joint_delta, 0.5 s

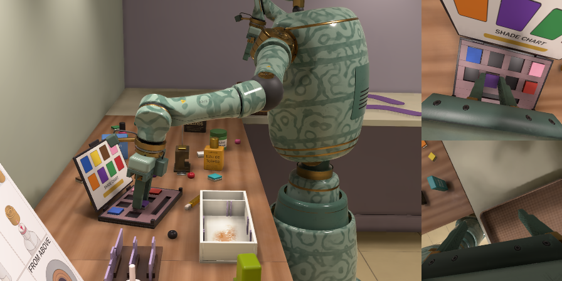R joints 84 68 -46 133 142 -131 90, 408 -281 239, 25 9 -96, 34 -94 0, 110. L joints 129 118 -114 63 112 -92 -12, 175 781 29, 18 4 -98, 24 -97 0, 28. Torso joints 255. Base. Camera -485 1662 499, 46 -84 -28, -88 -48 2

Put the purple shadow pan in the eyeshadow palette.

L503501494499498505497515
